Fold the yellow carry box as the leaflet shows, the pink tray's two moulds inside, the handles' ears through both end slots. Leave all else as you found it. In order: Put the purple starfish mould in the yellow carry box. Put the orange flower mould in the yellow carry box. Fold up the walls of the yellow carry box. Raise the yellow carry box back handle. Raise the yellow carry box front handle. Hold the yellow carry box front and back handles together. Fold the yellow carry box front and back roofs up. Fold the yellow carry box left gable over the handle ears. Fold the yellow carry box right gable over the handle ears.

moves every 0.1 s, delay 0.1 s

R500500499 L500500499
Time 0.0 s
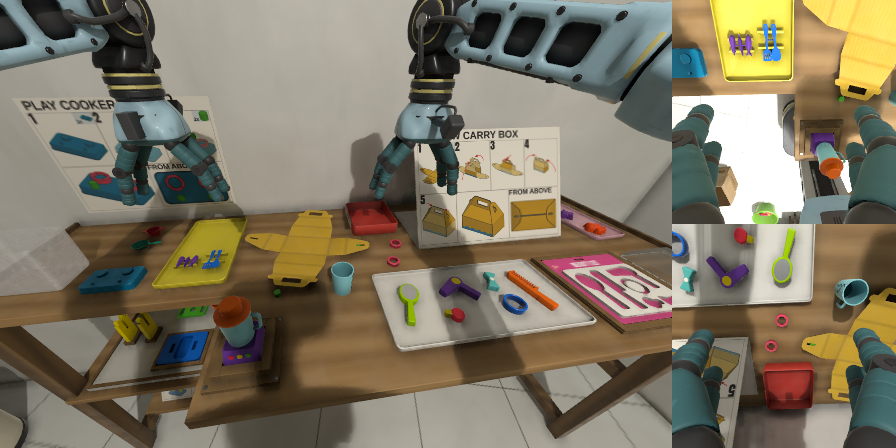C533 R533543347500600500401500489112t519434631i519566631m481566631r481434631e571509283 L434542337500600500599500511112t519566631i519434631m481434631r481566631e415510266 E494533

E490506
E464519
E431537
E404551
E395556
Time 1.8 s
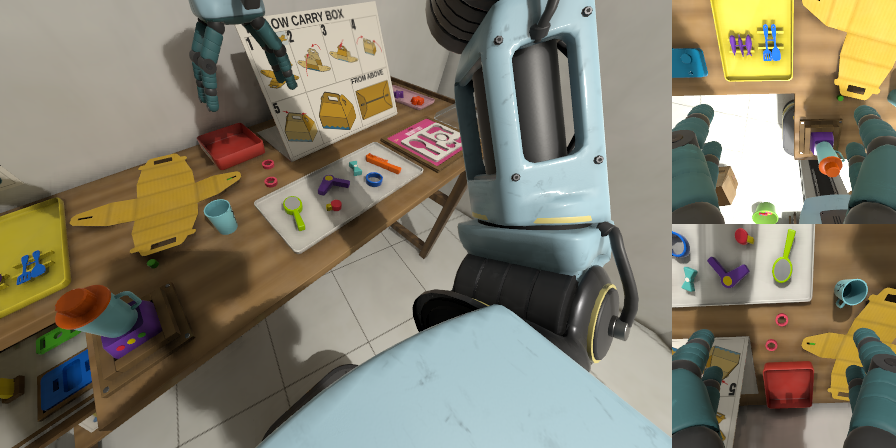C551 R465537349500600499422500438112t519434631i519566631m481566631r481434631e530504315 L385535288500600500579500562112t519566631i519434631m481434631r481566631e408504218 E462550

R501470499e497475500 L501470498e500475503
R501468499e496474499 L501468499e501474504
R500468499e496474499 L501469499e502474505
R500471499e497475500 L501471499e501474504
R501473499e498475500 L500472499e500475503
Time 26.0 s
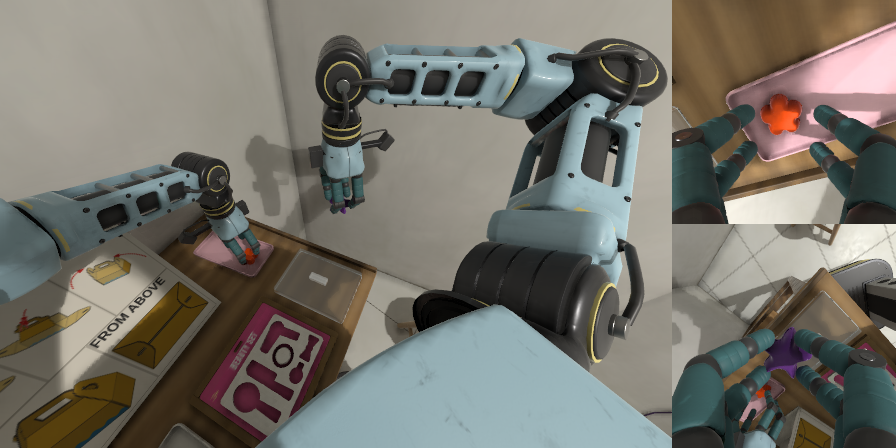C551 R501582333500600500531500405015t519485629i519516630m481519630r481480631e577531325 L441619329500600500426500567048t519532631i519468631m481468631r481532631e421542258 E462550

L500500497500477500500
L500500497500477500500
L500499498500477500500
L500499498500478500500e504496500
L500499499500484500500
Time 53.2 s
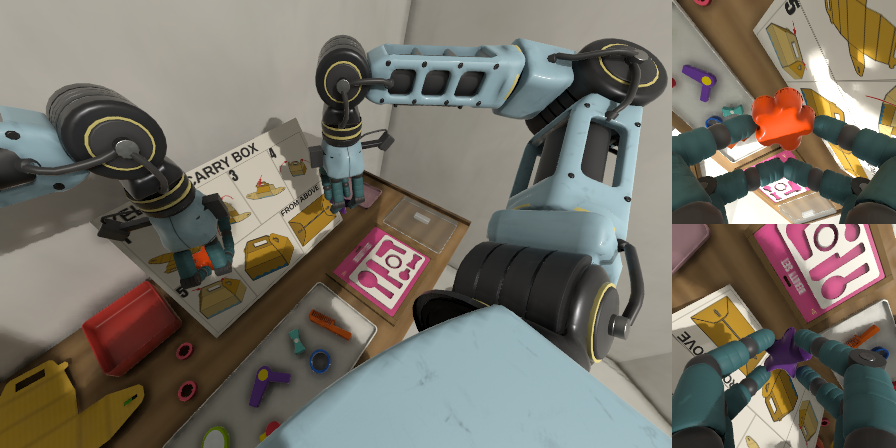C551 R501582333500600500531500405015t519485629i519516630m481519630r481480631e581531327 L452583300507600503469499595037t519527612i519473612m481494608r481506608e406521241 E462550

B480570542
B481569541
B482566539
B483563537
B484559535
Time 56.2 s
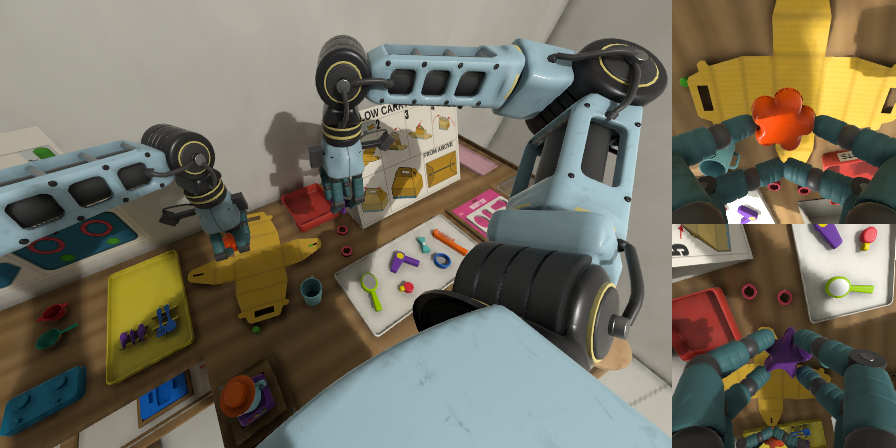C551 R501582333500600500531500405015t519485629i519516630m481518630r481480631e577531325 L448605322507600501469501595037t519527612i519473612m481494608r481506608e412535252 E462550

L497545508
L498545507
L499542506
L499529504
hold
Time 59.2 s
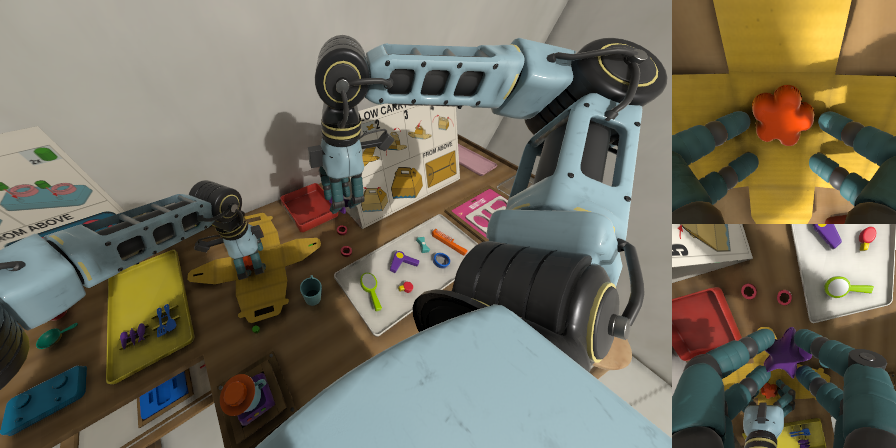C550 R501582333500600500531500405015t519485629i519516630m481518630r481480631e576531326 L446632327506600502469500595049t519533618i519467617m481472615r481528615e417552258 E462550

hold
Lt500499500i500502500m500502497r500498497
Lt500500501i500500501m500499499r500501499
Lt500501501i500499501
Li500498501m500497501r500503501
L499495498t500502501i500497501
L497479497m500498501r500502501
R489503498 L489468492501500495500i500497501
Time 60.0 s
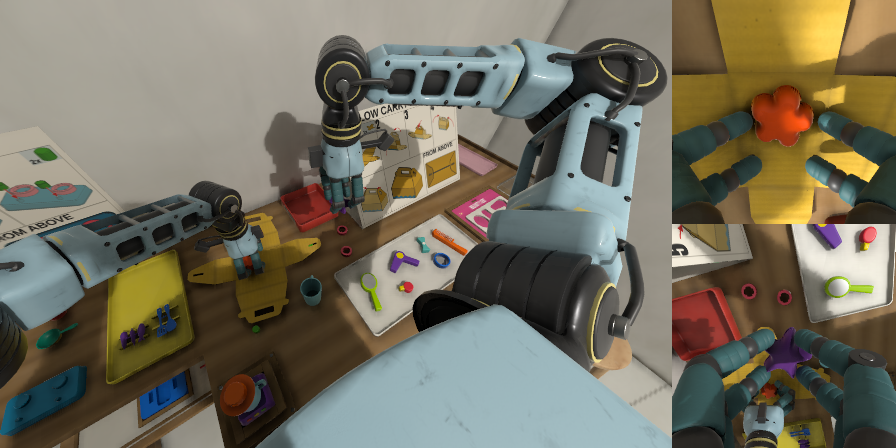C550 R501582333500600500531500405015t519485629i519516630m481518630r481480631e576531326 L447632327506600502469500595048t519533617i519469617m481475611r481525611e417552258 E462550

R471510495 L478465484504500488500t500498497i500501498m500494503r500506503
R453516493 L468470477506500482500
R443520493 L460475473507500478500t500498498m500495503r500505503
R440521493 L458477471506500477500e452506450
R441522493 L458478471506500477500m500499501r500501501e458511447
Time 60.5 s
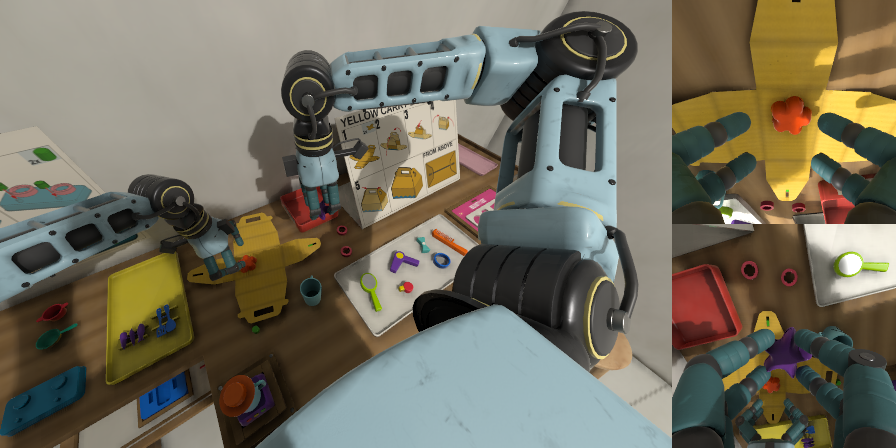C550 R488586332501600500531500405015t519485629i519516630m481518630r481480631e563525329 L438619321523597508469499595048t519532616i519468616m481469615r481531615e401547245 E462550

R443524493 L461482472506500478500e467514453
R445527493 L465489474506500479500e474519457
R453532494 L475503481505500483500e485521472
R464537496 L490519490e494520487
R476541497e469515502 L501525497501500495500e500516500
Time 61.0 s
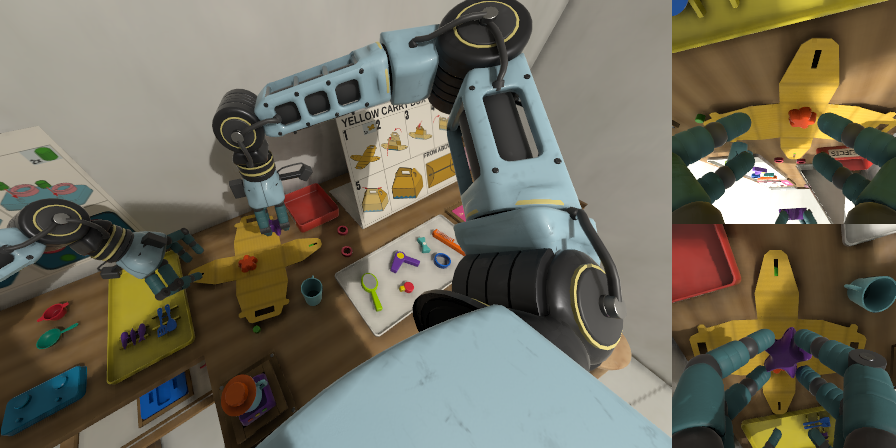C550 R464598330502600500531499405015t519485629i519516630m481518630r481480631e538524332 L423613310551584517469500595048t519532616i519468615m481468616r481532616e388553226 E462550

R486543498e476517502 L505519499
R490543499 L504507500
R492544498
R493537498
R497523499
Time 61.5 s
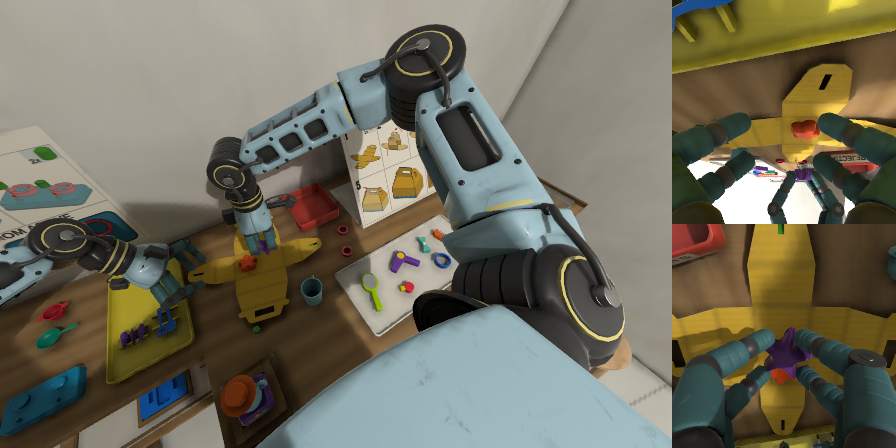C550 R456615329501600500531499405015t519485629i519516630m481518630r481480631e526531333 L423619309555582518469500595048t519532616i519468615m481468616r481532616e387557225 E462550

hold
hold
hold
hold
hold
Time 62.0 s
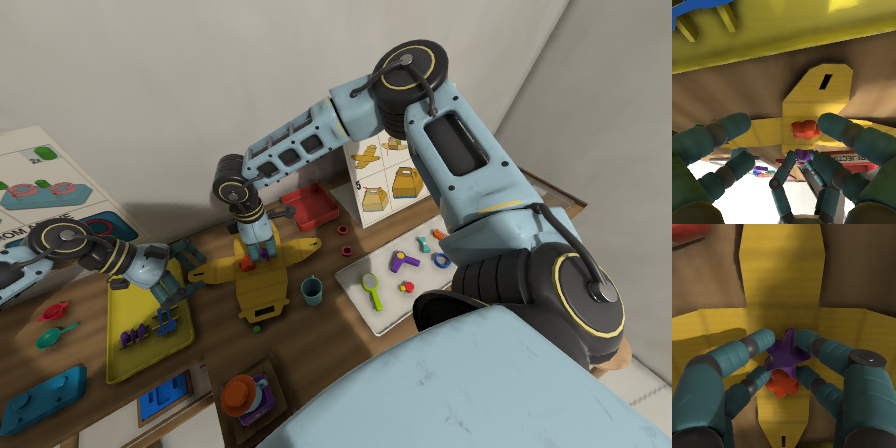C550 R455621329500600500531500405015t519485629i519516630m481518630r481480631e525533333 L423619309555582518469500595048t519532616i519468615m481468616r481532616e388556225 E462550

hold
R501500500 L501500500
hold
hold
R501500500
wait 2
Lt500501502i500498502m500498502r500502502
Lt500508508i500490509m500491509r500509509
Lt500522513i500478514m500478514r500522514
Lt500529512i500471513m500468511r500532511
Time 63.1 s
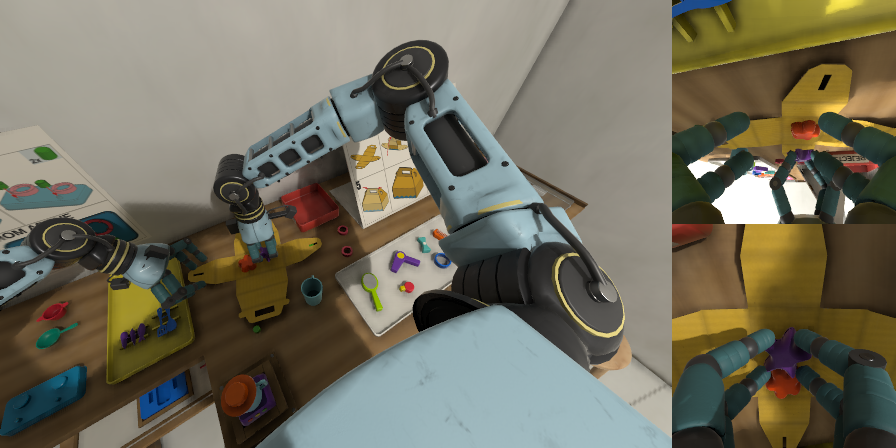C550 R456622329500600500531500405015t519485629i519516630m481518630r481480631e525534333 L423619310555582518469500595050t519533617i519467616m481467617r481533617e388557225 E462550

Lt500523507i500474507m500474507r500526507
Lt500511503i500485503m500486503r500514503
hold
Lt500502500i500499500
hold
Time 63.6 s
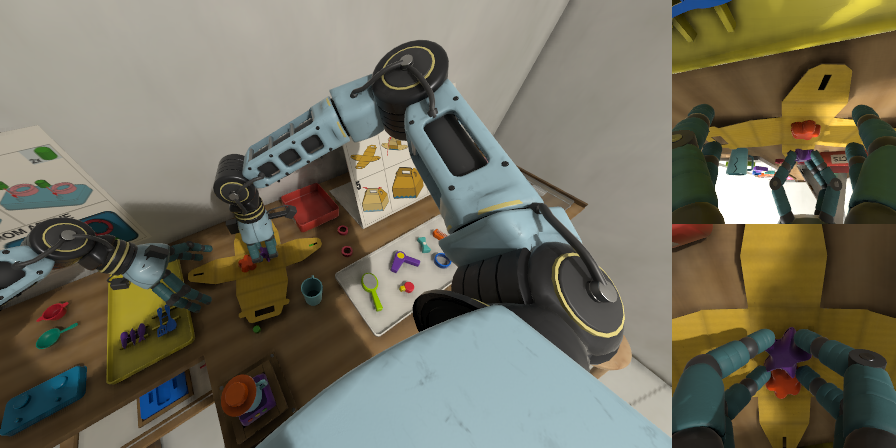C550 R456622329500600500531500405015t519485629i519516630m481518630r481480631e525534333 L423619310555582518469500595112t519564631i519434631m481434631r481566631e388557225 E462550

R501504500 Lt500489500i500512500m500512500r500488500
R501511501
R501517502 Lt500489499i500511499m500510499r500490499
R500518501 Lt500490499i500510499m500510499r500490499
R501514500t499503499i500491496m500488496r500514495 L502499500t500489500i500511500m500511500r500489500
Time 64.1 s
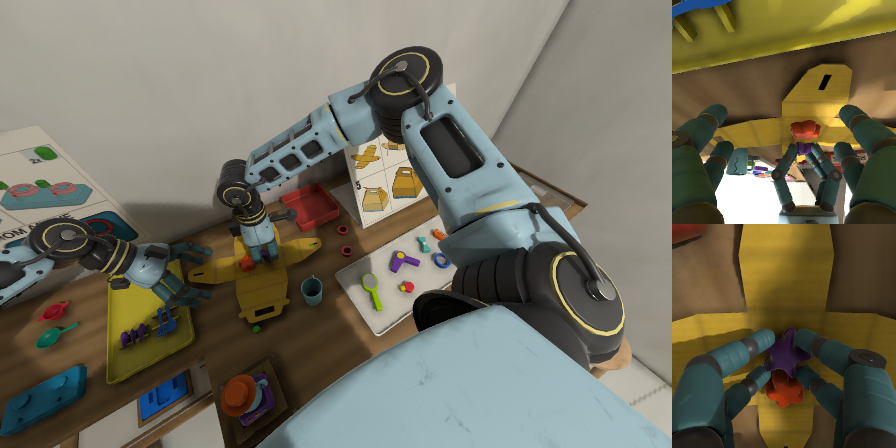C550 R456625330500600500531500405015t519485629i519516630m481518630r481480631e524535334 L423619310555582518469500595090t519553631i519446631m481446631r481554631e388557225 E462550

Rt499497501i500499499m500497499r500505498 L502499499500501500500t500488500i500512500m500512500r500488500
R501502499t499489502i500509501m500507501r500496500 Lt500488500i500512500m500512500r500488500
Rt499487502i500512502m500510501r500492501 Lt500488500i500512500m500511500r500489500
Rt499487501i500513501m500510500r500492500 Lt500488500i500512500m500511500r500489500
Rt500493500i500507500m500506500r500494500 Lt500488500i500512500m500512500r500488500
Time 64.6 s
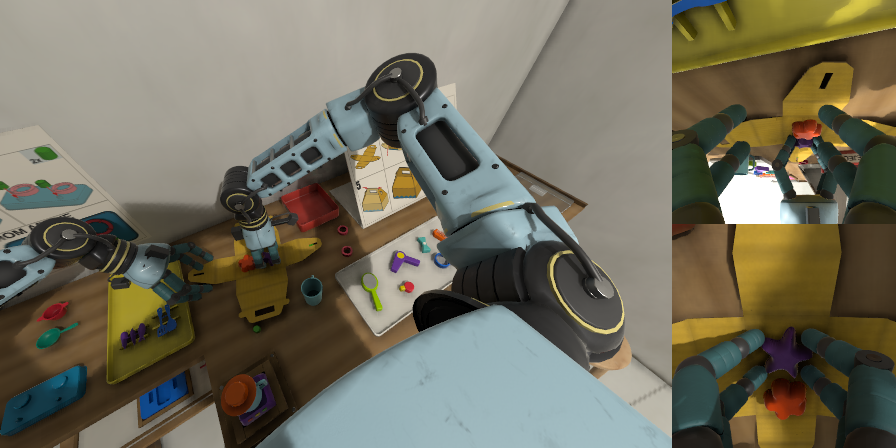C550 R456628330500600500531500405034t518474631i519524631m481524631r481475631e523537334 L424619310555582517470500595055t519534631i519463631m481462631r481538631e388557226 E462550

Rt500498500m500504500r500496500 Lt500488500i500512500m500512500r500488500
Rt500501500m500501500r500499500 Lt500495500i500512500m500512500r500488500
R501498499 Lt500495500i500505500m500506500r500494500
R499487501 Li500505500m500506500r500494500
R497472503t500496500i500504500m500504500r500496500 L500499500501500501500t500495499i500505499m500505499r500495499
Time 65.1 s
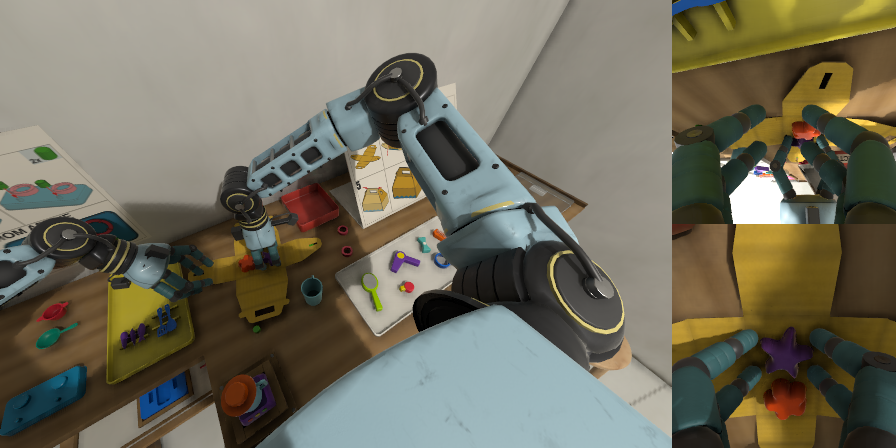C550 R456628330500600500531500405042t518471631i519529631m481529631r481471631e523537334 L424619310555582517470500595028t519521631i519477631m481477631r481523631e388557225 E462550

R488466514498500504500t500486500i500514500m500514500r500486500 Lt500499500i500503500m500503500r500497500
R476468527495500508500 L500499499i500501500m500501500r500499500
R467475539493500511500
R462480544493500512500
R467493539494500511500
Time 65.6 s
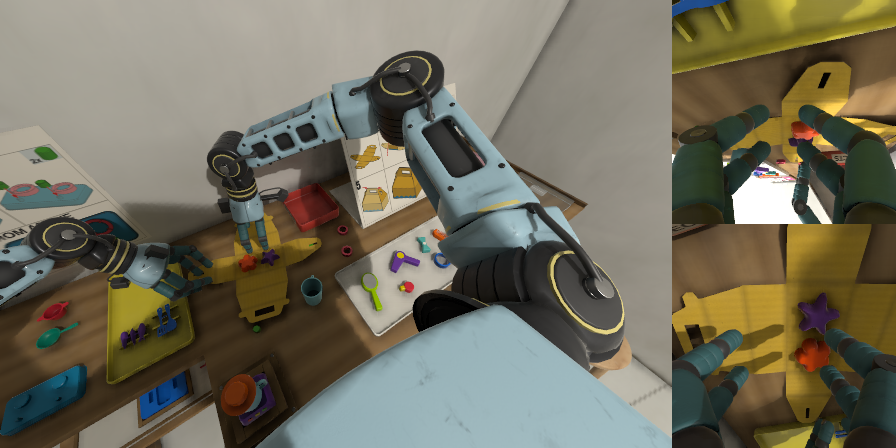C550 R447616339492599494531497405068t518458631i519542631m481542631r481458631e524536334 L423619310554582518470499595023t519520631i519480631m481480631r481520631e388556225 E462550

R475508529496500509500
R486514517498500506500
hold
R498504502
R500501499
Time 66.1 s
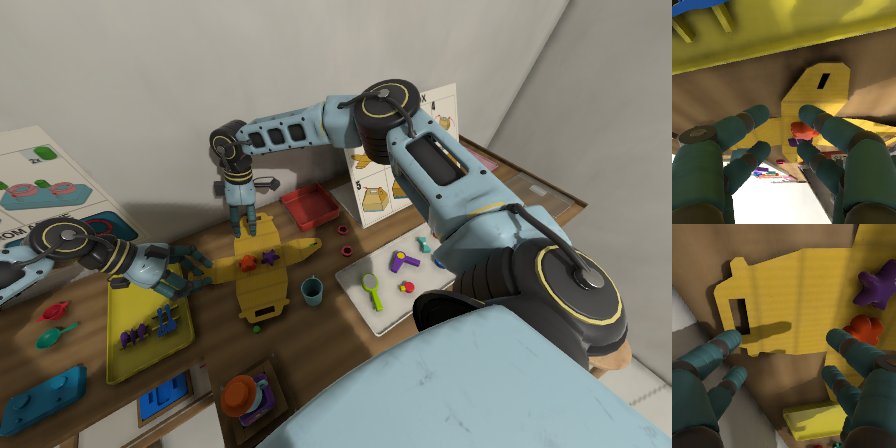C551 R438618349482598488532495405069t518457631i519543631m481542631r481457631e519544334 L424619310554582518470499595023t519520631i519480631m481480631r481520631e388556225 E462550

hold
hold
R501508499
R502517499
R502522498
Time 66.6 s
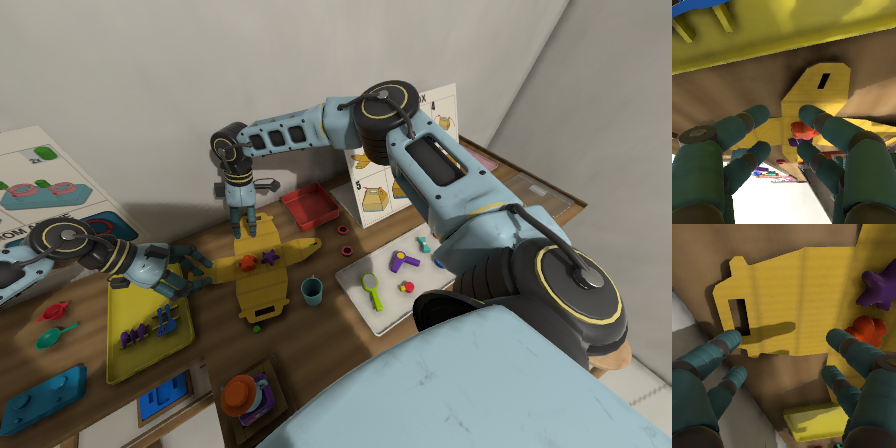C550 R438619349482598489532495405069t518457631i519543631m481542631r481457631e519545334 L423619310554582518470499595023t519520631i519480631m481480631r481520631e388556225 E462550

R502520497
R504513491e500502500
R506506484
R508501478
R508497477
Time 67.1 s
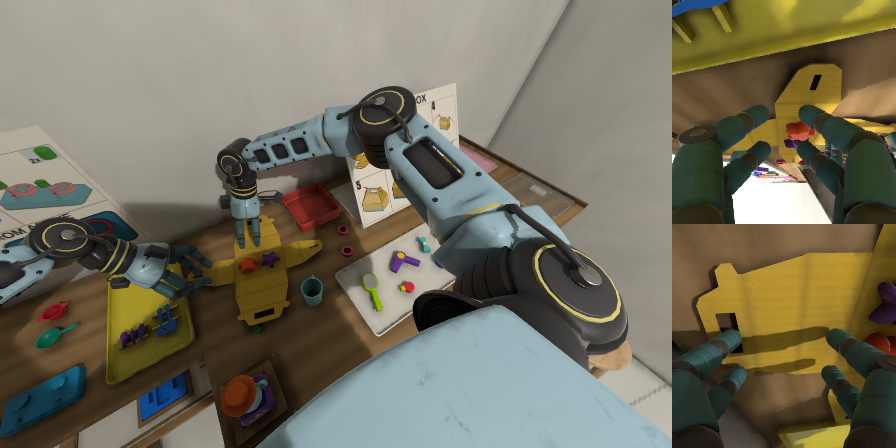C551 R439626347482598489532495405069t518457631i519543631m481543631r481457631e519547334 L424619310554582518470499595023t519520631i519480631m481480631r481520631e388556225 E462550

R506488484
R503478493499500499500
R502480506500500494500
R503487516500500488500
R503495523501500484500
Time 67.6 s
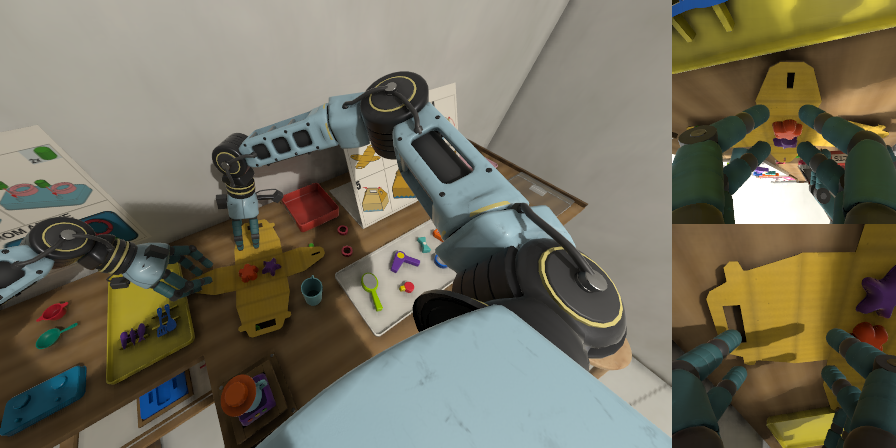C550 R441620343485598489531494405069t518457631i519543631m481543631r481457631e522542334 L423619310554582518470499595023t519520631i519480631m481480631r481520631e387556225 E462550

R502497524501499483500
R502498516501499488500
hold
hold
hold
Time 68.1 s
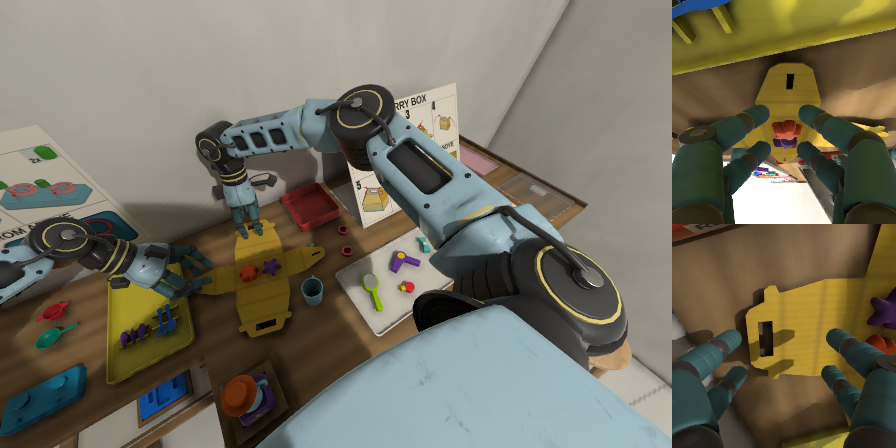C550 R442619350503599489531489405069t518457631i519543631m481543631r481457631e511545330 L424619310554582518470499595023t519520631i519480631m481480631r481520631e388556225 E462550

R501499500
hold
R500501500 L506502502
R500505501500501500500 L515507506
R500508502 L523512509
R501510502 L527514512499500499500
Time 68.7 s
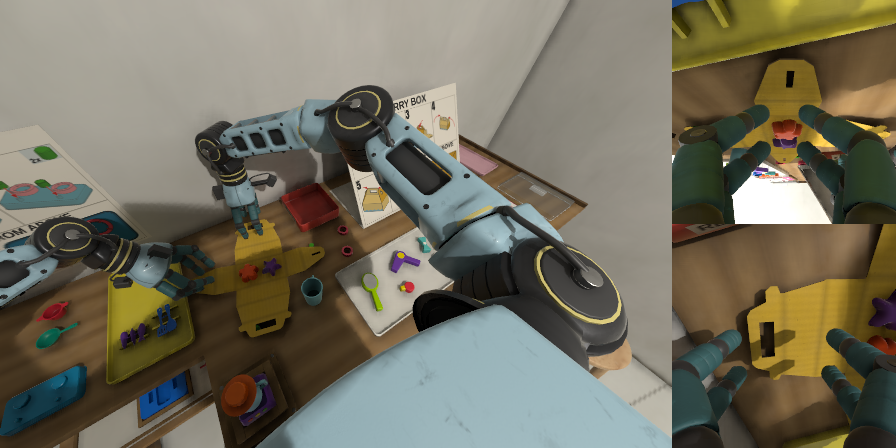C550 R442620350503599490530489405069t518457631i519543631m481543631r481457631e510545330 L425620311554582518469499595023t519520631i519480631m481480631r481520631e388557226 E462550

R501512502 L524514510
R501515501 L516513506500500500500
R501514497 L508510502
R503508491
R504497488 L502503499
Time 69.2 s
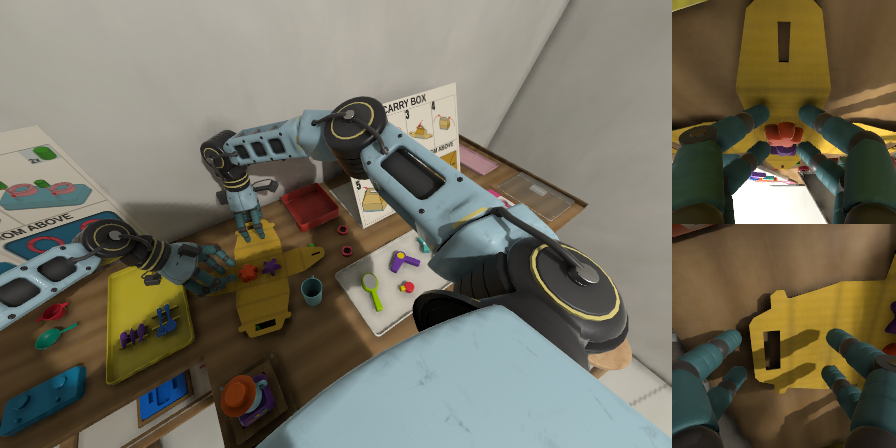C551 R442625351503599490530489405069t518457631i519543631m481543631r481457631e509549329 L433626314555582517470500595023t519520631i519480631m481480631r481520631e391560232 E462550

R504485489 Lt500501500
R504474488499500499500
R505465485497500499500
R506459480494500498500r500503500 Lt500502501
R508457475491500497500t500503500
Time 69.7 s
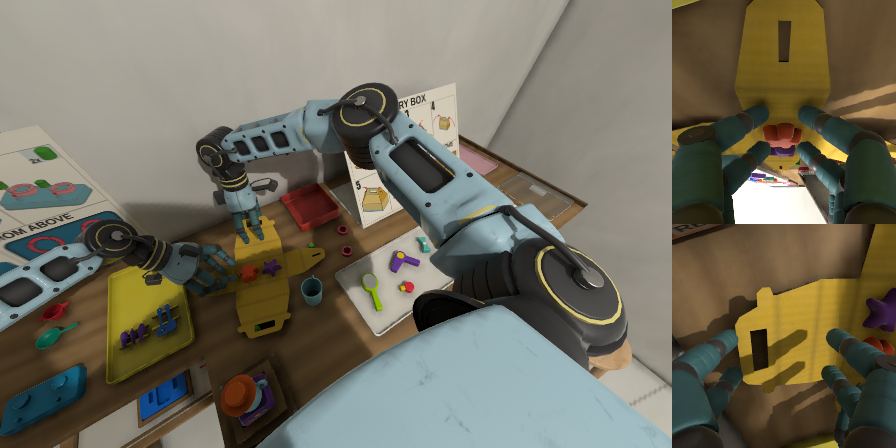C550 R443619347503599490529489405071t518455631i519543631m481543631r481454631e512544331 L433626315554582517470500595023t519519631i519480631m481480631r481520631e391560232 E462550

R510459469490500497500r500503500
R513465462491500497500t500501500e512481501 Li500499501
R515472457493500497500e514481501 Lt500502501
R515479453495500498500r500500501e514481500
R515486452494500498500
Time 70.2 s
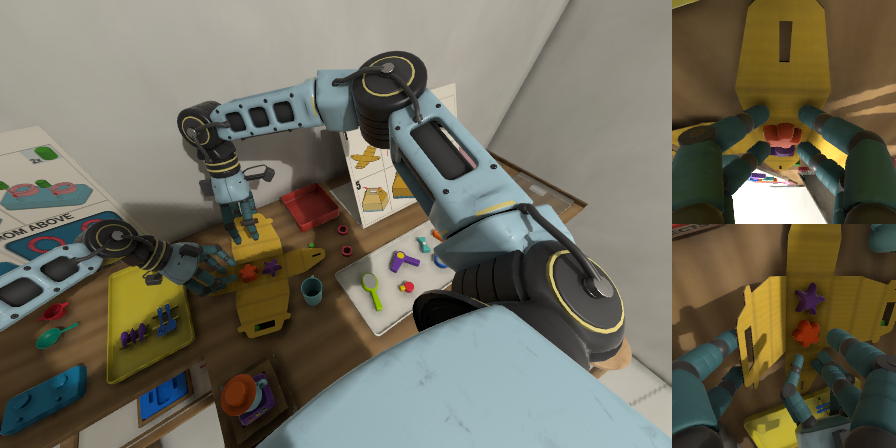C550 R448603333506598479529478407069t518457631i519543631m481543631r481457631e518535332 L433626315554582517470500595023t518519631i519480631m481480631r481520631e391560232 E462550

R516492451492500497500 Lt500503501
R515499454489500496500
R514506459487500496500
R511512467486500496500r500501499
R509517474486500496500 Li500498501
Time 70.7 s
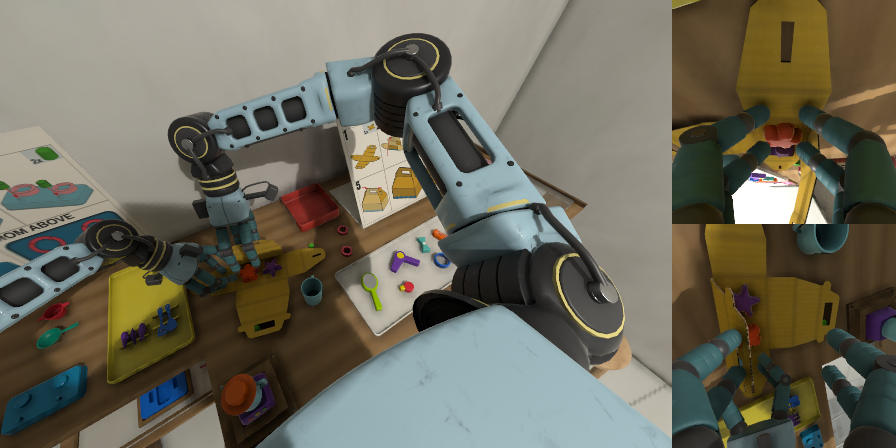C550 R454600313510594468528467410069t518457631i519543631m481543631r481456632e523532333 L433626315554582517470500595023t518520631i519481631m481480631r481519631e391560233 E462550

R508515476493500498500 Lr500502500
R510509470504500501500 Lr500503500
R511505468514500504500r500502500 Lt501503500i500497501
R509505472519500506500 Lr500503501
R507509479521500507500
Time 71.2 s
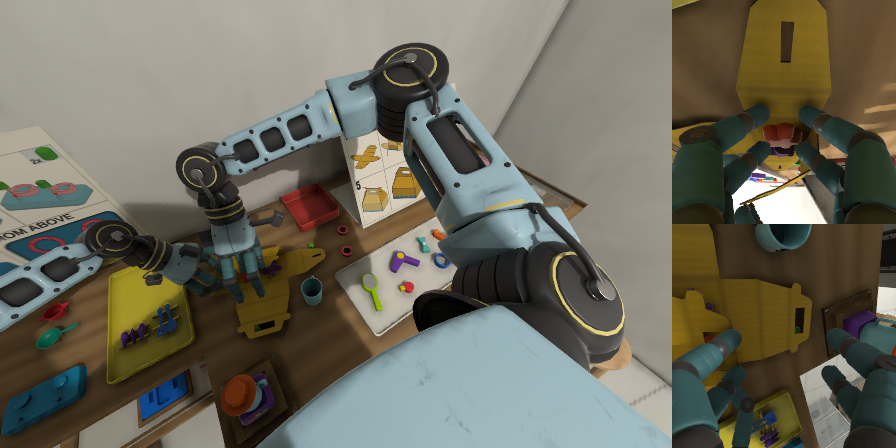C550 R458606301511593465527463411069t518457631i519543631m481543631r481457631e524533333 L433626315554582517470500595023t518520631i519481631m481480631r481519631e391560232 E462550

R506512483521500507500r500500501 Lr500500501
R505513484521500507500r500499500 Li500497502r500499500
R506514485521500506500e480473478 Lt500502501
R505519485519499506500e476478477
R506527485515499504500 Li500496501
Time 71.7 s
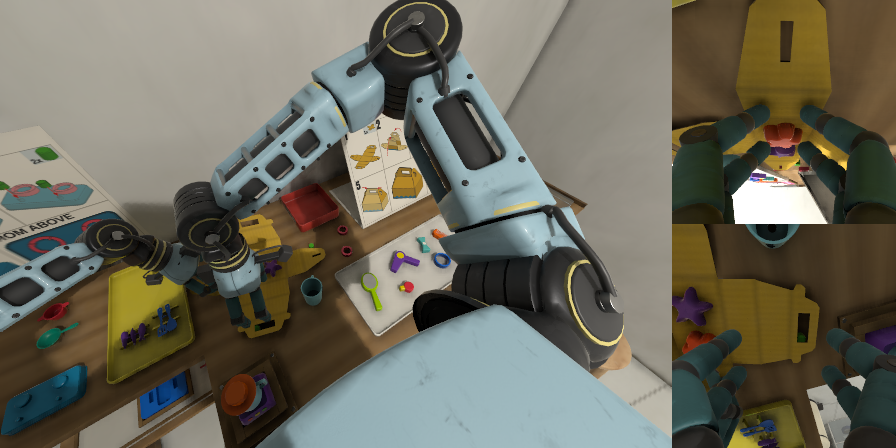C550 R460611293501600496529496404069t518457631i519543631m481543631r481457631e520522327 L433626315554582517470500595024t519521631i519481631m481480631r481520632e391560233 E462550

R505527487509500503500 Li500496501
R504518493
hold
Lt500501501i500496501
hold
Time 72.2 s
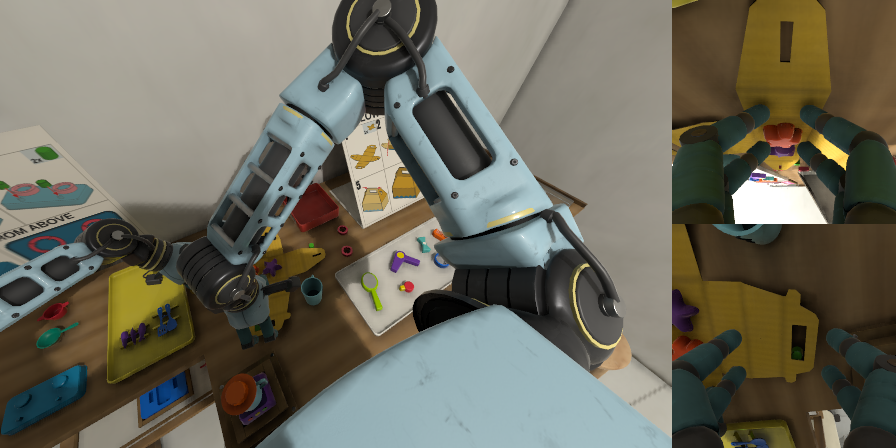C550 R461619289497599510529510405069t518457631i519543631m481543631r481457631e511519321 L433626315554582517470500595024t519521631i519480631m481480631r481520631e392560233 E462550

Li500496501
R500501499
R499507499500501500500 Li500496501
R499514498
R499518498
R500518500500501500500
